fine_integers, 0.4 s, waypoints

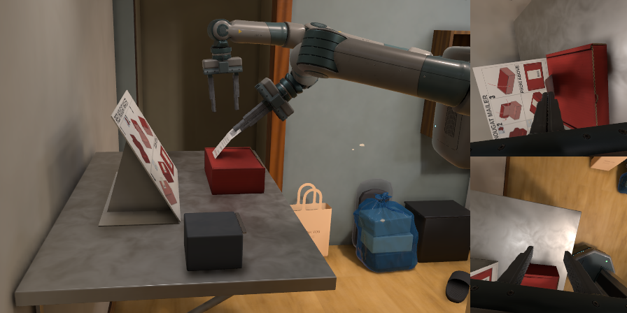R 759 -321 189, -9 -2 -100, -97 -23 9, 68. L 698 -108 160, 75 17 -64, -62 -15 -77, 0. Base. Camera 610 1288 468, 7 -96 -27, -100 -7 2
75908,-32122,18869,24107,-19040,-853,6775,69829,-10806,16050,-18536,14697,-6900,30,0,0,0

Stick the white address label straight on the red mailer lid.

75894,-32096,18888,24099,-19033,-834,6775,68121,-11224,13146,-18526,14707,-6899,219,16,4,-1
